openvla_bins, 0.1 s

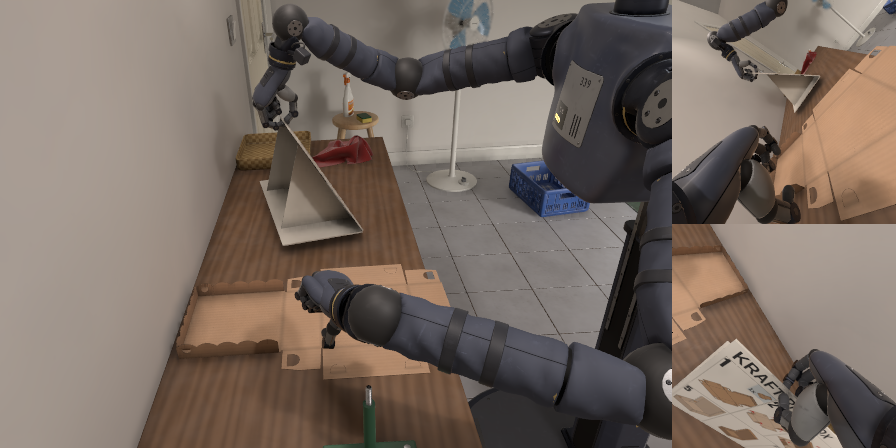R -116 -221 1143, 33 65 68, -88 48 -4, 0, tips 17 37 106, 19 50 108, 7 44 64, -10 41 56, -22 41 51. L -25 153 815, -37 63 69, 17 77 -61, 29, tips 16 -17 107, 16 -78 108, 6 -43 75, -10 -40 66, -21 -39 60. Base. Camera 636, -5 -87 -50

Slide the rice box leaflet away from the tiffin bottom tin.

116 127 130 129 136 133 1 128 128 128 128 128 128 128 128 128 128 128 128 128 128 128 128 128 128 128 128 128 77 128 128 128 128 128 128 128 128 128 128 128 128 128 128 128 128 128 128
